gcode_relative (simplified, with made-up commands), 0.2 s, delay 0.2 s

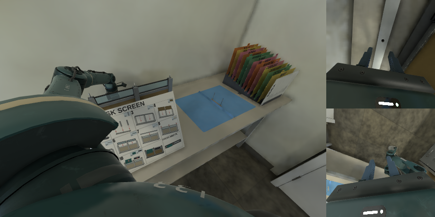R 276 -371 290, 0 0 -100, -96 -28 0, 34. L 355 700 34, 0 -1 -100, -30 -96 0, 46. Base. Head 41 42. Camera 92 55 569, 56 49 -67, 66 -76 0

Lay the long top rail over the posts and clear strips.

T2 G91 G1 X0.3 Y-0.6 Z-7.4
